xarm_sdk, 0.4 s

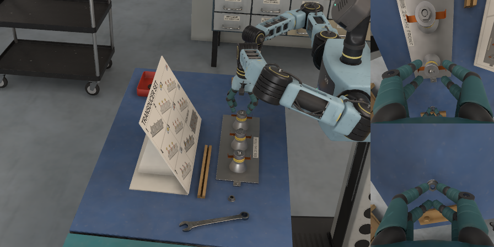R 327 -335 48, 0 0 -100, 95 -30 0, 12, tips 19 -13 131, 19 15 131, -19 7 128, -19 -7 128. L 375 -93 103, 1 0 -100, 98 -20 1, 37, tips 18 26 131, 19 -26 131, -19 -26 131, -19 26 131. Base. Camera 565 1517 1164, 1 -82 -58, -100 -2 2
right.set_servo_cartesian([326.6, -335.2, 48.0, -179.9, -0.3, 72.4])
right.set_gripper_position(92)
right.move_thumb(18.7, -13.2, 131.0)
right.move_index(18.6, 15.1, 131.4)
right.move_middle(-18.6, 7.2, 128.1)
right.move_ring(-18.6, -6.7, 128.2)
left.set_servo_cartesian([374.6, -92.7, 103.3, 179.7, -0.2, 78.6])
left.set_gripper_position(278)
left.move_thumb(18.3, 26.4, 131.2)
left.move_index(18.6, -26.4, 131.0)
left.move_middle(-18.6, -26.4, 130.8)
left.move_ring(-18.6, 26.4, 130.7)
base.move(0.0, 0.0, 0.0)

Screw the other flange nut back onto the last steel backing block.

right.set_servo_cartesian([351.8, -239.2, 101.4, -179.8, 0.1, 98.2])
right.set_gripper_position(2)
right.move_thumb(18.7, -5.9, 128.3)
right.move_index(18.6, 4.0, 127.1)
right.move_middle(-18.6, 5.2, 127.2)
right.move_ring(-18.6, -4.7, 127.4)
left.set_servo_cartesian([414.2, 26.2, 103.4, 180.1, -0.2, 40.2])
left.set_gripper_position(279)
left.move_thumb(18.9, 27.1, 130.8)
left.move_index(18.6, -26.5, 130.9)
left.move_middle(-18.6, -26.8, 131.1)
left.move_ring(-18.6, 26.8, 131.0)
base.move(0.1, 0.0, 0.0)
